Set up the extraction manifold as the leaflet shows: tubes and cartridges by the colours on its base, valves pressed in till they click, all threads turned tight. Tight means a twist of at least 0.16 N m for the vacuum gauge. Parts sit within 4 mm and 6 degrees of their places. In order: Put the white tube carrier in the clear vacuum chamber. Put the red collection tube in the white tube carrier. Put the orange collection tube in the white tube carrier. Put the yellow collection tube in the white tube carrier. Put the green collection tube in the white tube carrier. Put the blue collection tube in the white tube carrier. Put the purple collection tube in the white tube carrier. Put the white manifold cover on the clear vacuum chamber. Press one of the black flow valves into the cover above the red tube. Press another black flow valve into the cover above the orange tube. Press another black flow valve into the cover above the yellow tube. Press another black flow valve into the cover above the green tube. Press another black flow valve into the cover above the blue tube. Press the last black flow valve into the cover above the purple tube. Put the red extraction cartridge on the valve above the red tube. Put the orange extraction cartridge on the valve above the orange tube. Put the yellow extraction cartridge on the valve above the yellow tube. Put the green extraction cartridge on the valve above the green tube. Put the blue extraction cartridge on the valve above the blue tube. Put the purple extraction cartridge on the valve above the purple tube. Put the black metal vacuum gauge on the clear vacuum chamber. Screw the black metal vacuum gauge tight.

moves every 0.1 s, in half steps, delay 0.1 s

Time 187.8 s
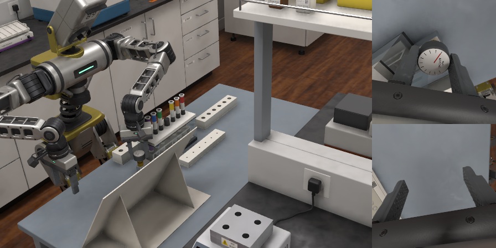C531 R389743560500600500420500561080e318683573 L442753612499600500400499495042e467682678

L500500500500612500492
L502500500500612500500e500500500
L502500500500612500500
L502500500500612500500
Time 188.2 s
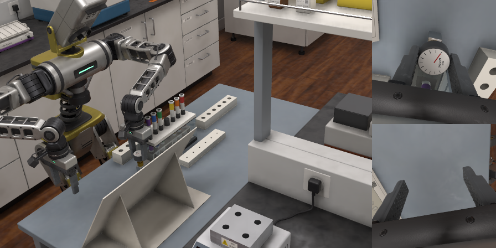C531 R389743560500600500420500561080e318683573 L442753612500600500435499576042e467683678

L502500500500606500500
L502500500500566500500
L502500499500524500500
hold
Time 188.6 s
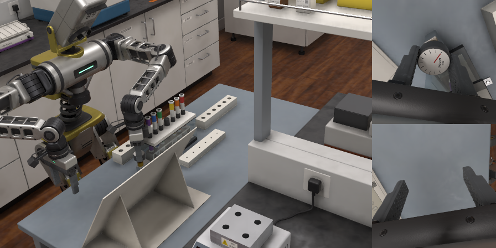C531 R389743560500600500420500561080e318683573 L442753612500600500490500599042e467685679

hold
L502500499500454500510
L502500499500408500507
L500500500500388500500
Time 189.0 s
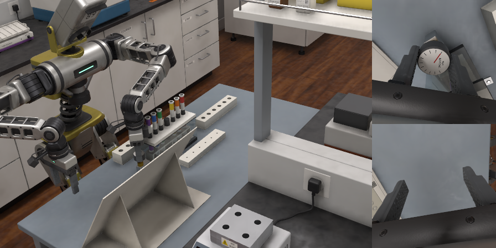C531 R389743560500600500420500561080e318683573 L442753612500600500479500598052e467684679

L498500501500386500500
L498500500500388500500
L500500500500388500500
L500500500500388500500
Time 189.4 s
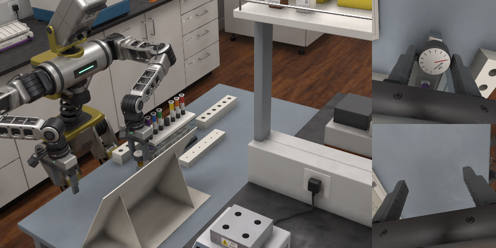C531 R389743560500600500420500561080e318683573 L442753612499600500409499541049e467683678

L500500500500396500500
L498500500500434500500
L498500500500482500487
L500500502500542500500
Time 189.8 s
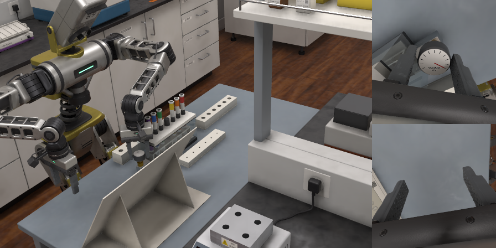C531 R389743560500600500420500561080e318683573 L442753612499600500401499483049e467682678

L500500500500588500500e500500500
L500500500500608500500
L500500500500612500500
L500500500500612500500
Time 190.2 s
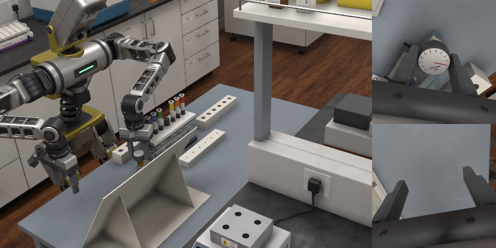C531 R389743560500600500420500561080e318683573 L442753612500600500406499534043e467682678

L500500500500612500500
L500500500500612500490
L500500500500606500500
L500500500500568500500
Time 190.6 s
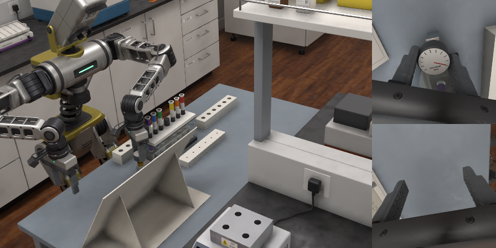C531 R389743560500600500420500561080e318683573 L442753612500600501461499592043e467684678

L500500500500518500510
L500500500500458500506
L500500500500412500500
L500500500500392500500
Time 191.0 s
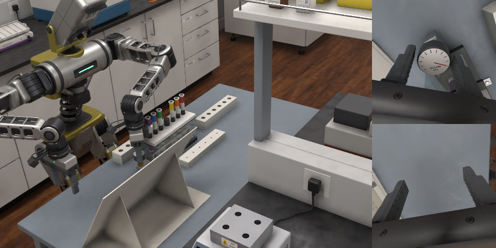C531 R389743560500600500420500561080e318683573 L442753612500600500469499595049e467685679

L500500500500388500500
L500500500500388500500e496482499
L500500500498388500500
L500498500500388500500
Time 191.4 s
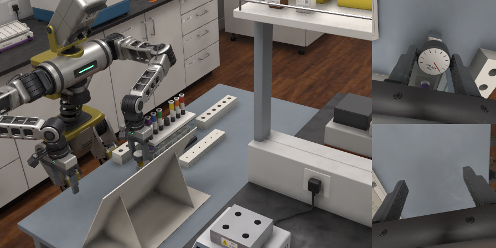C531 R389743560500600500420500561080e318683573 L442753612499600500414499551049e467683678

L500500500500394500500
L500500500500432500500
L498500500500482500487
L500500500500542500500
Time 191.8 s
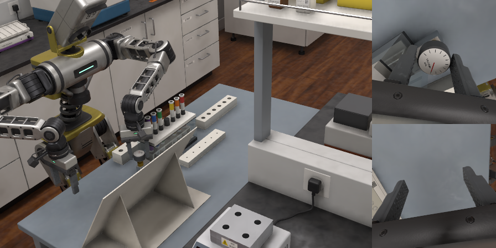C531 R389743560500600500420500561080e318683573 L442753613499600500402499482049e466680678

L500500500500588500500
L500500500500610500500
L500500500500612500500
L500500500500612500490
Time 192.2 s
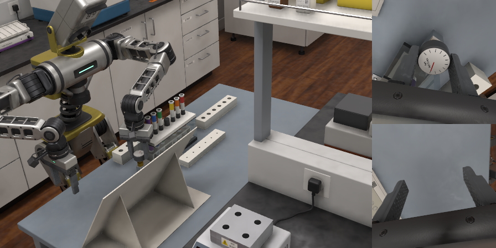C531 R389743560500600500420500561080e318683573 L442753613500600500406500534043e467682678

L500500500500612500500
L500500500500614500500
L500500500500606500500
L500500500500566500500
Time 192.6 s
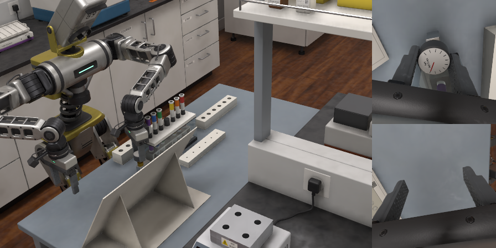C531 R389743560500600500420500561080e318683573 L442753613500600500462500592043e467685679

L500500500500518500510
L500500500500458500506
L500500500500412500500
L500500500500392500500
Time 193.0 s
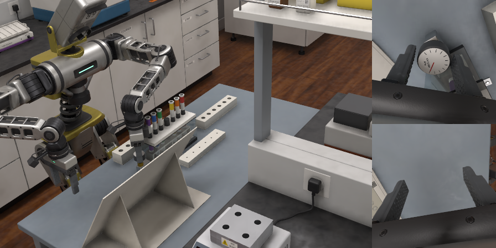C531 R389743560500600500420500561080e318683573 L442753613500600500477500597049e468685679

L500500500500388500500e497488497
L500500500500388500500
L500500500500388500500
L500500500500388500500
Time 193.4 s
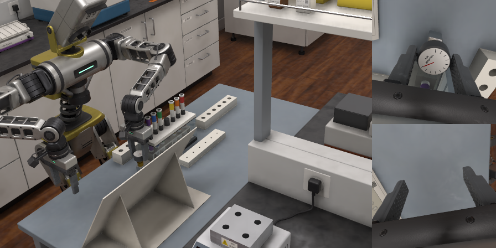C531 R389743560500600500420500561080e318683573 L442753612500600500409500541049e467683679

L498500500500396500500
L498500500500434500500
L500500500500482500487
L500500500500540500500
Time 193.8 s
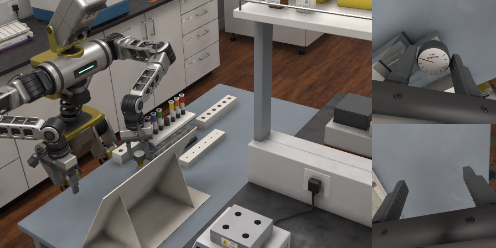C531 R389743560500600500420500561080e318683573 L442753612499600500401499484049e467682678

L500500500500588500500
L500500500500610500500
L500500500500612500500
L500500500500612500490
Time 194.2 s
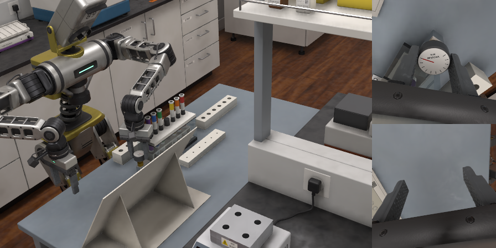C531 R389743560500600500420500561080e318683573 L442753612500600500406499534043e467683679

L500500500500612500500e500502500
L500500500500612500500
L500500500500606500500
L500500500500566500500
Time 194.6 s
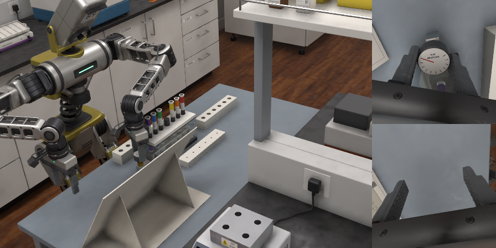C531 R389743560500600500420500561080e318683573 L442753612500600500462500592043e467684679

L500500500500524500500
hold
hold
L500500500500454500510
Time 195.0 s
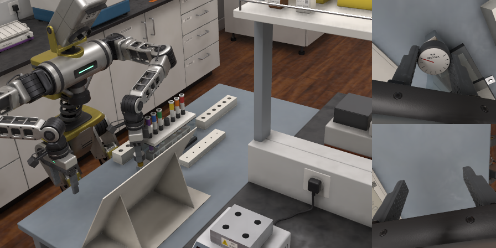C531 R389743560500600500420500561080e318683573 L442753612500600500490500600043e467685679

L500500500500408500506
L500500500500390500500
L500500500500388500500
L500500500500388500500
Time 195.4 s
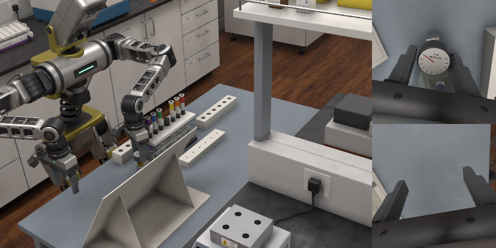C531 R389743560500600500420500561080e318683573 L442753613500600500433499575049e467684679

L500500500500388500500
L500500500500388500500e496482499
L500500500500396500500
L498500500500434500500
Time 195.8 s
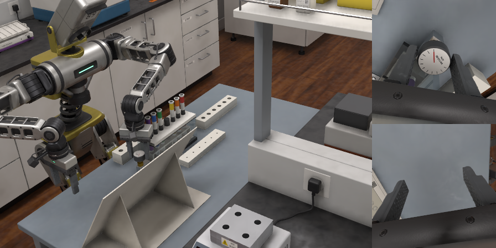C531 R389743560500600500420500561080e318683573 L442753612499600500400499502049e467681678

L500500500500482500487
L500500500500542500500
L500500500500588500500
L500500500500608500500
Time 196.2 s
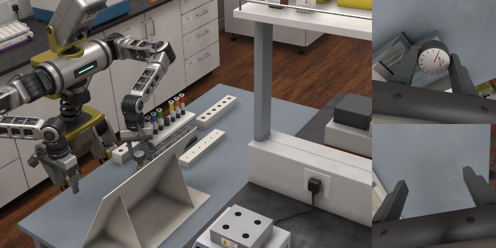C531 R389743560500600500420500561080e318683573 L442753612499600500400499495043e467681678

L500500500500612500500
L500500500500612500490
L500500500500612500500
L500500500500612500500
